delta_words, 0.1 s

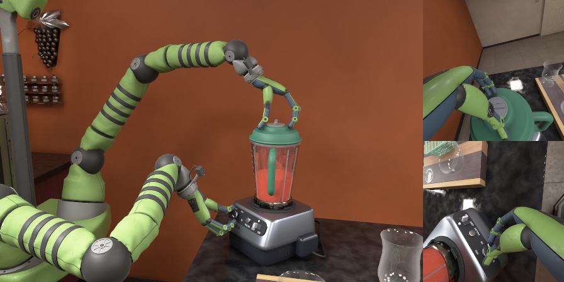R 61 493 1139, 78 37 50, 0 80 -60, 31, tips 15 18 147, 23 64 144, 6 64 143. L 193 216 1174, 4 97 -26, -100 3 -8, 78, tips 16 6 144, 24 -87 144, 7 -87 142. Camera 619, 0 22 97, 100 0 0

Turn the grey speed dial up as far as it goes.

R left 26 up 12 near 16 tipaway 0 open 22t500486499i500513500m500513500 L left 5 up 32 away 2 tipaway 0 open 23t499513500i499486500m499486501
